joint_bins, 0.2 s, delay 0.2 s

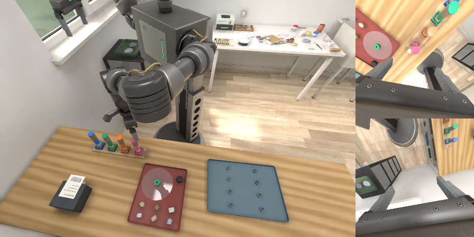R joints 158 25 -121 116 -74 54 -138, 390 -228 1351, 1 -9 -100, 79 61 -5, 110. L joints 106 29 -113 129 -70 2 -13, 414 195 1029, 0 0 -100, -35 -94 0, 110. Torso joints 826. Base. Camera 522 675 1646, -39 -50 -78, -78 63 -2

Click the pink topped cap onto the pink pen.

done
